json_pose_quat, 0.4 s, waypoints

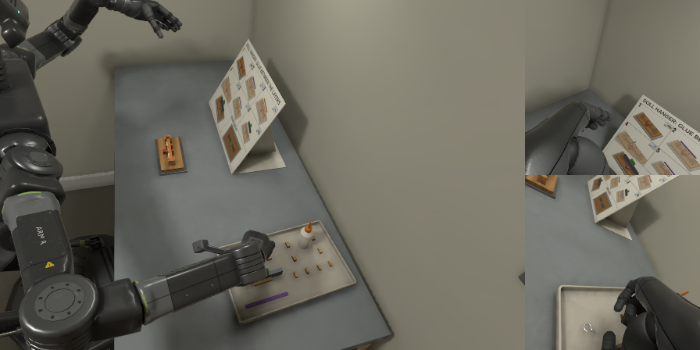R 428 -484 46, 3 6 -100, 75 66 6, 16, tips 17 25 106, 17 70 108, 6 43 74, -10 40 66, -22 38 60. L 541 227 330, 46 -64 -61, -78 -63 7, 96, tips 15 12 123, 21 -106 124, 4 -106 125, -13 -107 122, -28 -104 102. Base. Camera 151 -847 818, 44 55 -71, 84 -54 9
{"right": {"position": [0.428, -0.484, 0.046], "rotation": [0.003, 0.411, 0.911, 0.033], "gripper": 0.016, "thumb": [0.017, 0.025, 0.106], "index": [0.017, 0.070, 0.108], "middle": [0.006, 0.043, 0.074], "ring": [-0.010, 0.040, 0.066], "little": [-0.022, 0.038, 0.060]}, "left": {"position": [0.541, 0.227, 0.330], "rotation": [0.219, 0.816, -0.372, 0.385], "gripper": 0.096, "thumb": [0.015, 0.012, 0.123], "index": [0.021, -0.106, 0.124], "middle": [0.004, -0.106, 0.125], "ring": [-0.013, -0.107, 0.122], "little": [-0.028, -0.104, 0.102]}, "base": [0.000, 0.000, 0.000]}

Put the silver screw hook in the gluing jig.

{"right": {"position": [0.427, -0.487, 0.022], "rotation": [0.000, 0.492, 0.871, 0.000], "gripper": 0.015, "index": [0.018, 0.064, 0.108], "middle": [0.006, 0.044, 0.075], "little": [-0.021, 0.039, 0.060]}, "left": {"position": [0.542, 0.227, 0.330]}}
